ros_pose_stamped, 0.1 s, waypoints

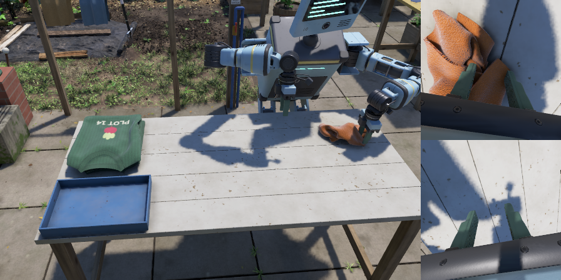R 484 -184 997, 17 -1 -99, 99 -2 17, 44. L 473 205 829, -8 -2 -100, 100 1 -8, 46. Base. Camera 1657 -567 1798, -78 5 -63, 7 100 0
right_pose: {position: {x: 0.4841, y: -0.1835, z: 0.9974}, orientation: {x: 0.713, y: 0.696, z: 0.059, w: 0.062}}
right_gripper: {position: 0.0439}
left_pose: {position: {x: 0.4734, y: 0.2046, z: 0.8289}, orientation: {x: -0.702, y: -0.710, z: 0.035, w: 0.023}}
left_gripper: {position: 0.0464}
base: {forward: 0.0000, left: 0.0000, turn_left: 0.000}

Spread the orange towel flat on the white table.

right_pose: {position: {x: 0.4855, y: -0.1830, z: 0.9971}, orientation: {x: 0.712, y: 0.696, z: 0.062, w: 0.068}}
left_pose: {position: {x: 0.4733, y: 0.2067, z: 0.8318}, orientation: {x: -0.700, y: -0.713, z: 0.038, w: -0.014}}
left_gripper: {position: 0.0490}
base: {forward: -0.0002, left: -0.0003, turn_left: 0.000}
